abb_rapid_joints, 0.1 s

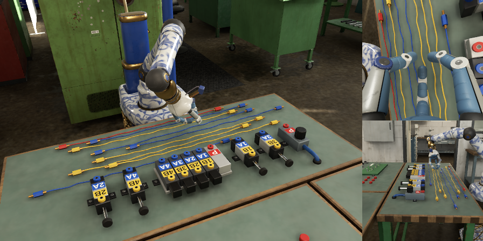R joints -18 39 -50 81 52 103 10, 515 25 116, -19 57 -80, 65 -54 -54, 22, tips 0 -19 146, 16 9 146, -16 9 146. Torso joints 430. Base. Camera 1383 -368 701, -79 31 -53, 39 92 -3
MoveAbsJ [-17.9,38.7,-49.6,81.5,52.2,103.1,10.5], vmax, fine, tool0;
g_MoveTo 21.6;
Set_thumb [0.0,-19.3,146.5];
Set_index [16.2,9.1,146.2];
Set_middle [-16.2,9.1,146.2];
Set_torso [430.4];
Set_base [0.0,0.0,0.0];

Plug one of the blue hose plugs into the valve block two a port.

MoveAbsJ [-19.8,38.9,-50.2,84.5,57.2,99.2,21.1], vmax, fine, tool0;
g_MoveTo 22.6;
Set_thumb [0.0,-19.4,146.5];
Set_index [16.9,9.4,146.5];
Set_middle [-16.9,9.3,146.4];
Set_base [0.0,0.1,0.0];
